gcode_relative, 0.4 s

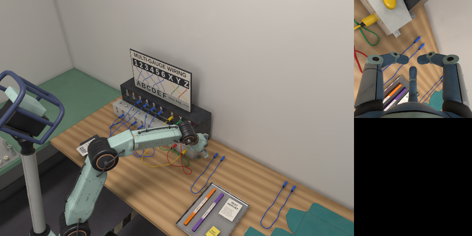R 625 -210 141, 55 -1 -84, 43 -85 30, 21, tips 0 -18 133, 16 9 133, -16 9 133. Base. Camera -209 -756 1186, 58 49 -65, 63 -77 -3

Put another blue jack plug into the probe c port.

G91 G1 X56.8 Y-51.1 Z-41.6 A0.9 B2.0 C-0.4 S20.9
